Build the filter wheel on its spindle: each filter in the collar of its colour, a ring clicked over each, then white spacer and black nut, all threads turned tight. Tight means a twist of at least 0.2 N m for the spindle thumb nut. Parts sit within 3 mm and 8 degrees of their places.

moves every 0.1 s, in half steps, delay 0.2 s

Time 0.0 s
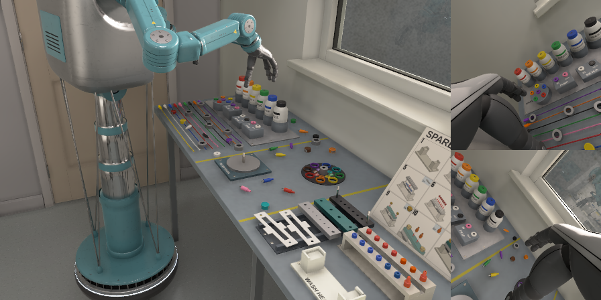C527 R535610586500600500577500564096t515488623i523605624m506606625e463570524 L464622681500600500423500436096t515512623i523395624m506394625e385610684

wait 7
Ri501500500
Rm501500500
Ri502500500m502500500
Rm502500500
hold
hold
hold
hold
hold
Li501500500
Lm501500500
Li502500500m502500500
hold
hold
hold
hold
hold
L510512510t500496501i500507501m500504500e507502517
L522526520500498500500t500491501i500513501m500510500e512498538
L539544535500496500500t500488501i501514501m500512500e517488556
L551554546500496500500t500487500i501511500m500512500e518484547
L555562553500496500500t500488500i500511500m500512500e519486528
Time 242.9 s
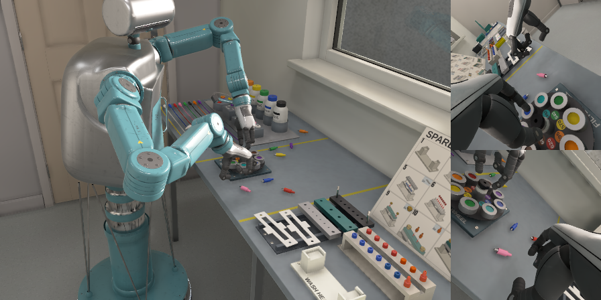C527 R516668523500600500591500542028t517517606i516576607m506544574e463621446 L523664573500600500459500591020t515477625i515429626m506457574e503585660

L500500500498464499500e505514493
L500500500498478499500
L500500500500492500500
hold
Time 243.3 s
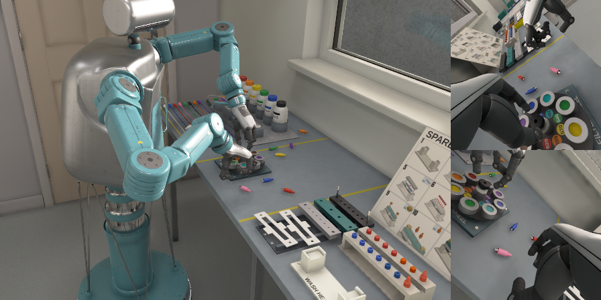C527 R516668523500600500591500542028t517517606i516576607m506544574e463621446 L523664573500600500435500576020t515477625i515429626m506457574e504589660

hold
L500502500
L498510499
L498518499
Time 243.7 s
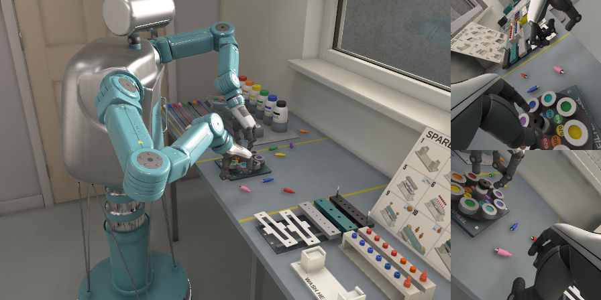C527 R516668523500600500591500542028t517517606i516576607m506544574e463621446 L523664573500600500432500574020t515477625i515429626m506457574e504589660

L500522500
L500520500
L500512500
hold
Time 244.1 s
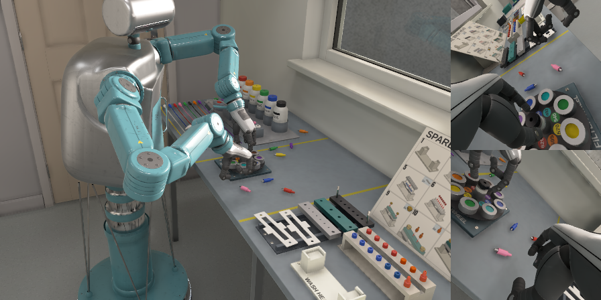C527 R516668523500600500591500542028t517517606i516576607m506544574e463621446 L523668573500600500432500574020t515477625i515429626m506457574e505592659

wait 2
Lt500493500i500506500
L500500500500502500500
Lt500494500i500506500
L500500500500504500500t500495500i500506500
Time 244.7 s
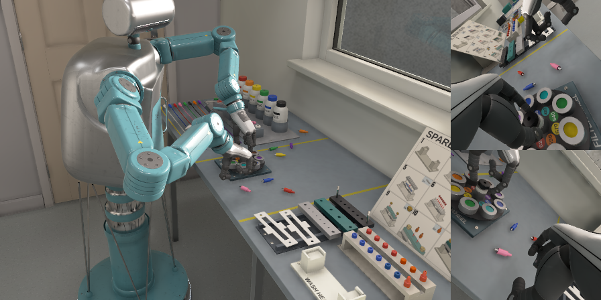C527 R516668523500600500591500542028t517517606i516576607m506544574e463621446 L523669573500600500432500574018t515476625i515430626m506457574e505593659

L500500500500504500500t500500499i500506500
L500500500500506500500t501491497i501509497m500500499
L500500500500510500500t502475491i504524490m500500497
L500500500500516500500t504461482i507536480
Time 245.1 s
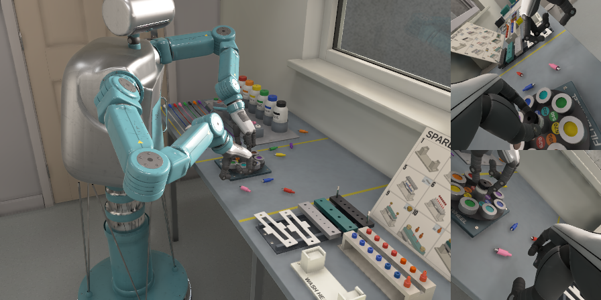C527 R516668523500600500591500542028t517517606i516576607m506544574e463621446 L523669573500600500434500575011t515472625i515436626m506457574e505593659

L500500500500524500500t505459480i508539478m500500497
L500498500500528500500i508539478m500500497
L500498500500520500500m500500497
Lm500500497
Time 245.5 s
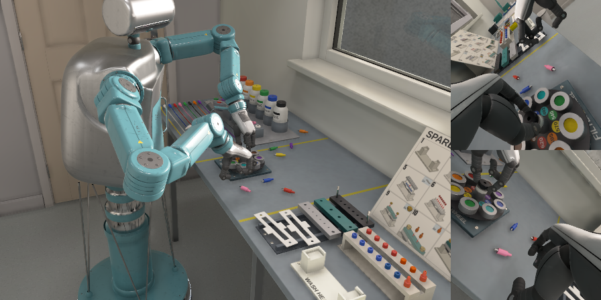C527 R516668523500600500591500542028t517517606i516576607m506544574e463621446 L523669573500600500443500582008t517470624i515438625m506457571e505591660

Lt501460479m500500497
hold
Lm500500497
L498500499500508500500
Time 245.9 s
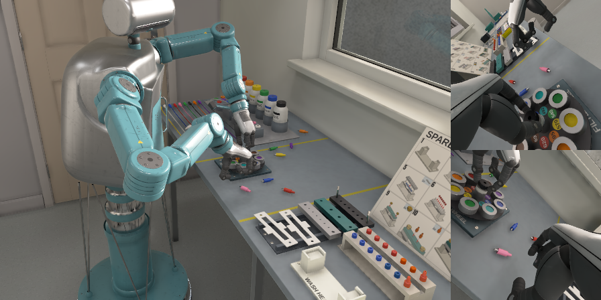C527 R516668523500600500591500542028t517517606i516576607m506544574e463621446 L524669573500600500450500587007t519469624i515438625m507456567e504589660

L497500498500522500500e500476490
L498498499500532500500t499460480m500499498
L498498499502534501500e501484488
L503498500500526500500
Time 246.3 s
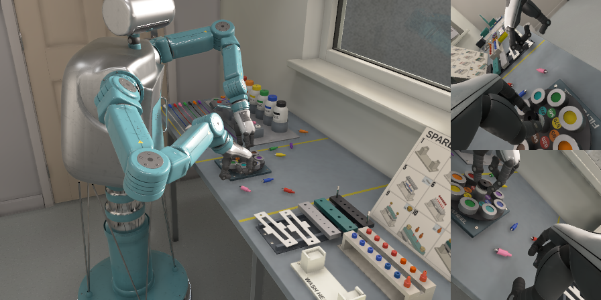C527 R517668523500600500591500542028t517517606i516576607m506544574e463621446 L523669573500600500459500591007t519469624i515438625m507456565e504588659

hold
hold
hold
L506500502501514498500
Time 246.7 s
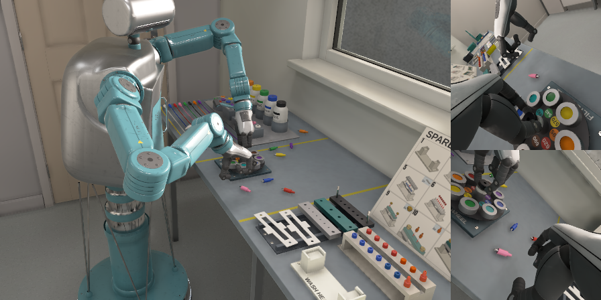C527 R516668523500600500591500542028t517517606i516576607m506544574e463621446 L523669573500600500473500596007t519469624i515438625m507455563e504586658

L506500502501528498500
L506500502500534500500t497461480i508539477
L504500501500532500500
L504498501500522500500
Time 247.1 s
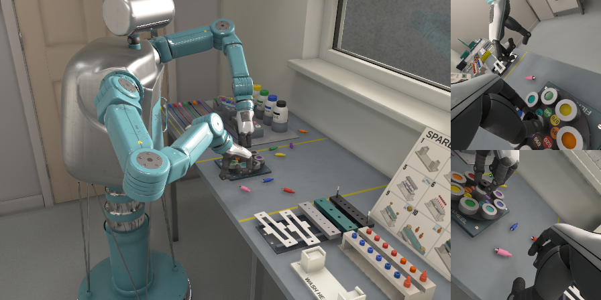C527 R516668523500600500591500542028t517517606i516576607m506544574e463621446 L523669573500600500485500599007t521468624i515438625m507455563e504587658

hold
hold
Lt494461480
hold
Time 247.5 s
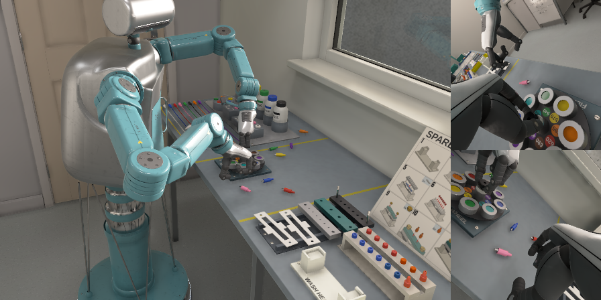C527 R516668523500600500591500542028t517517606i516576607m506544574e463621446 L523669573500600500497500600006t521468624i515438625m507455563e505592660

L504500501500508500500
L506500499500522500500t493461480i508540476
L506498499500532500500
L506498499500534500500
L506498499500528500500t492461480
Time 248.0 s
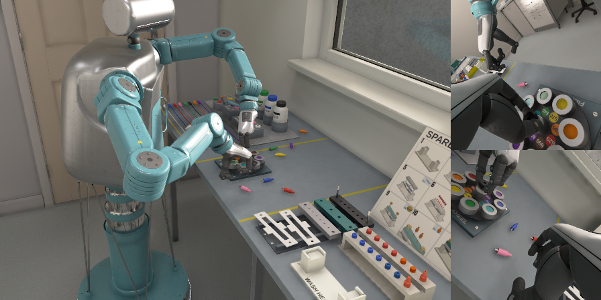C527 R516667523500600500591500542028t517517606i516576607m506544574e463621446 L523669573500600500506500600007t521468624i515438625m507455563e505595660

hold
hold
Lt494461479i506536478
L516498499500500497500
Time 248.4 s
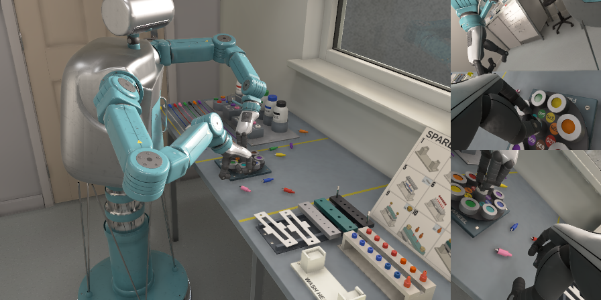C527 R516667523500600500591500542028t517517606i516576607m506544574e463621446 L522669573499600500521500598005t518468624i517441624m507455563e506600659

L514498498t493464482i505533480m500499499
L508498499t491471487i504528486e500492500
L500500500t489478491i502521491m500499499e499490502
Lt501485495i500509497m500500499
L510496492t503492498i497493503
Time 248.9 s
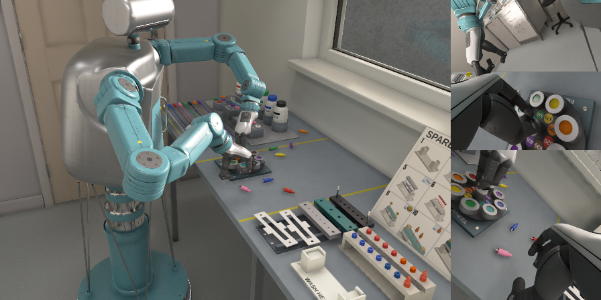C527 R516667523500600500591500542028t517517606i516576607m506544574e463621446 L520669573498600501522500598001t514467623i519449622m507454562e505600659

Lt503496499i496488505
Lt502498500i497487505m500500501
L513494492t502496500i498489505
L513492492t502497500i498488506m500501502
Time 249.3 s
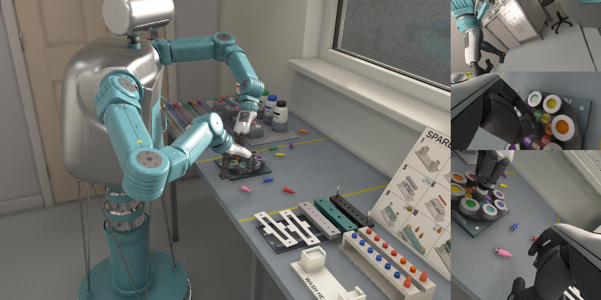C527 R516667523500600500591500542028t517517606i516576607m506544574e463621446 L520669574499600501522500598000t514466623i519457619m507455562e505599660

L513488492m500501503
L514486490m500501503
L513482492m500501503
L513480492m500500503
L512480494i498489504
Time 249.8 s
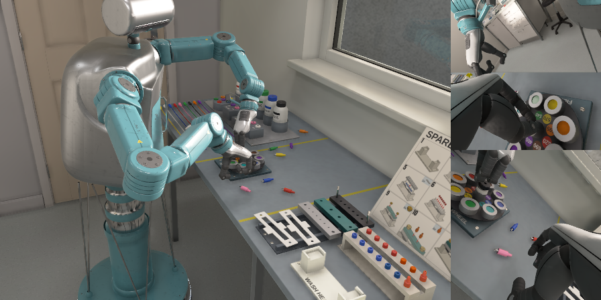C527 R516667523500600500591500542028t517517606i516576607m506544574e462621446 L520668574499600500522500598000t514466624i519456620m507456565e505598660

L513478495m500500502
Lt500499500
Lm500500501
Lt499498501i499501501m500500506
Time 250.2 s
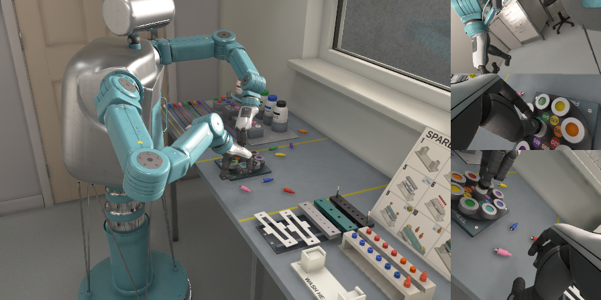C527 R517668523500600500591500542028t517517606i516576607m506544574e462621446 L522664573500600500522500598000t516463623i517446624m507456568e505597660

hold
Lt500497501i500503501
Lt500496500i500504500
Lt500495500
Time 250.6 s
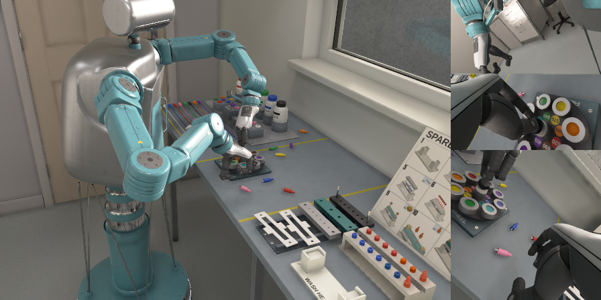C527 R516668523500600500591500542028t517517606i516576607m506544574e462621446 L522664573500600500521500598000t515462624i516445625m507456573e505597660

Lt500497499i501504499m500500499
Lt500496499i501505499m500500498
Lm500500497
hold
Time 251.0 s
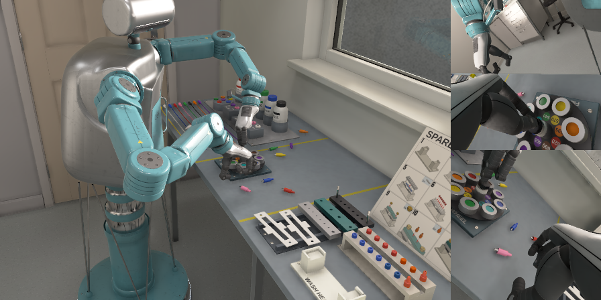C527 R516668523500600500591500542028t517517606i516576607m506544574e462621446 L522664573500600500521500598000t515459625i517447626m507456574e505597660

Lm500500498
L500498500
L500486500t500500499i499498501m500501500
L500470500t500512501i498485502m500500502
L489450512500494500500t500523500i499478501m500500503
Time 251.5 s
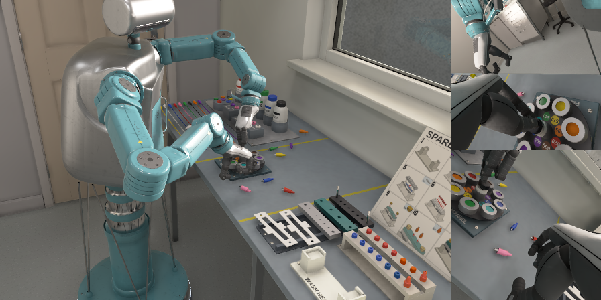C527 R516668523500600500591500542028t517517606i516576607m506544574e462621446 L522664573500600500521500598000t515460625i517449625m507456571e505597660

L476436527500484500500t500523500i499476499m500500503
L463442542500474500500e462436554
L456460552500468500500e454442558
L452474554500466500500e448454564
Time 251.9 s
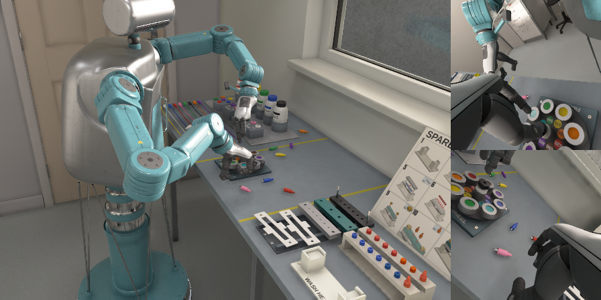C527 R517668523500600500591500542028t517517606i516576607m506544574e462621446 L520654576500600500516500599021t515479625i515429627m507456573e503591664

L451484556500466500500i500499500e444460559
L451488556500466500500
L452492554500466503500
L461494546500472503500
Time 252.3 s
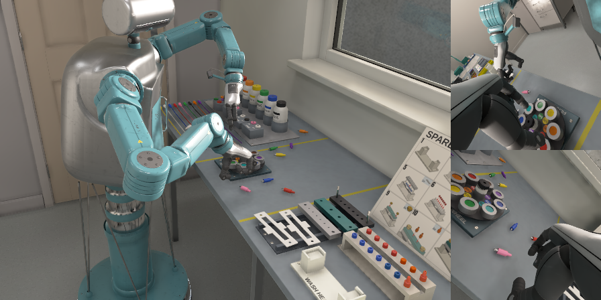C527 R517668523500600500591500542028t517517606i516576607m506544574e462620446 L510648587501600500493500600032t515485625i515421625m507457574e492580678

L469496534500478500500
L481498521500486500500
hold
hold
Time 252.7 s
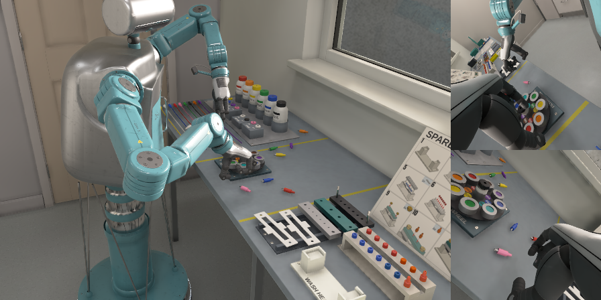C527 R516668523500600500591500542028t517517606i516576607m506544574e462620446 L502646597501600500472501596032t515486625i515421625m507457574e481577688

hold
hold
hold
hold
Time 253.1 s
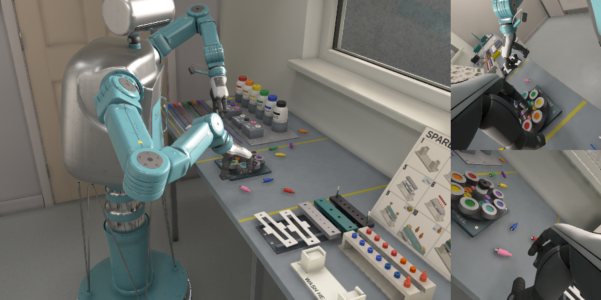C527 R516668523500600500591500542028t517517606i516576607m506544574e462620446 L501646598500600500470500595032t515486625i515421625m507457574e480577689

hold
hold
hold
hold
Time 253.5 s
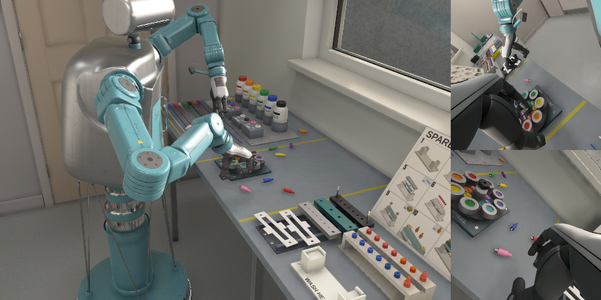C527 R516668523500600500591500542028t517517606i516576607m506544574e462620446 L501646598500600500470500595032t515486625i515421625m507457574e480577689

hold
hold
hold
hold
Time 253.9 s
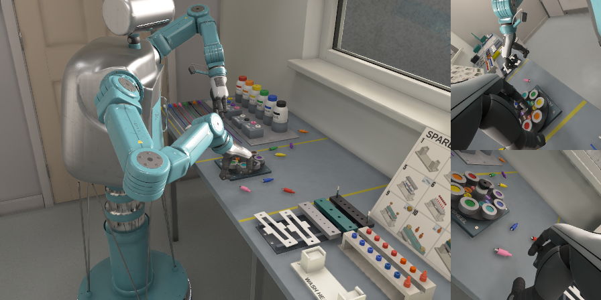C527 R516668523500600500591500542028t517517606i516576607m506544574e462620446 L501646598500600500470500595032t515486625i515421625m507457574e480577689

done
